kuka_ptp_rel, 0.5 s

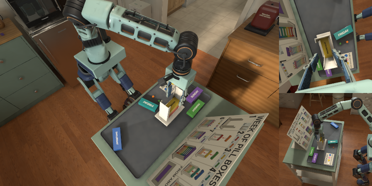R joints 29 43 52 80 -35 73 -62, 591 24 151, 0 -1 -100, -100 5 0, 58. Torso joints 325. Camera 751 -319 717, -44 37 -82, 73 68 -9

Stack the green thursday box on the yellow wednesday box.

PTP_REL {A1 -12.44, A2 4.49, A3 -1.88, A4 -21.36, A5 -0.34, A6 13.58, A7 -0.76}
GRIP(59.7)
